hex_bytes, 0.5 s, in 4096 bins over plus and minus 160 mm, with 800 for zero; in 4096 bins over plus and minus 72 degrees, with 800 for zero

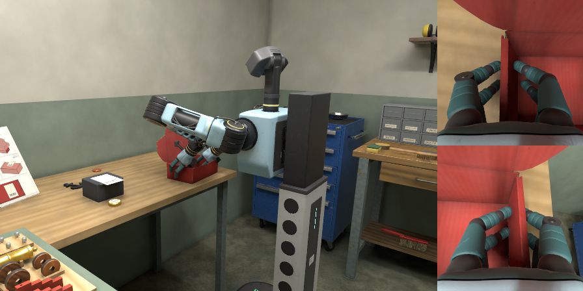R -82 480 1648, -55 67 50, 53 -18 83, 2, tips 19 -3 128, 19 16 130, -19 12 129, -19 -7 123. L -185 471 1477, -50 81 30, 51 0 86, 16, tips 19 12 130, 19 -20 129, -19 -20 129, -19 27 130. Base. Camera 508, 1 22 97, 100 -2 0

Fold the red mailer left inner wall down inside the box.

800800800800800800FF780C7FF80D8007FF7F380080C80D80080C7F483D7F87C6800800800FFB8017967DD80087E7E08008777DE8007807EA800800800
